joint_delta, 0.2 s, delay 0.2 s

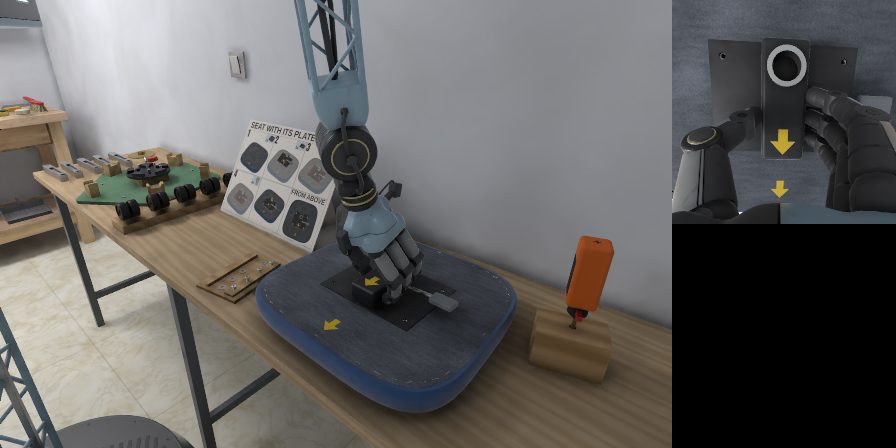R joints 28 74 12 100 -16 -7 53, 702 -147 876, 30 12 -95, 45 -89 3, 50, tips 0 -38 176, 30 35 178, 0 35 178, -30 35 178. Torso joints 849. Base. Camera 424 -736 1288, 28 86 -43, 95 -31 -2

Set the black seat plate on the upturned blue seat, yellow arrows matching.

R510504509496495507498502t500499500i500501500m500501500r500501500 B500500500
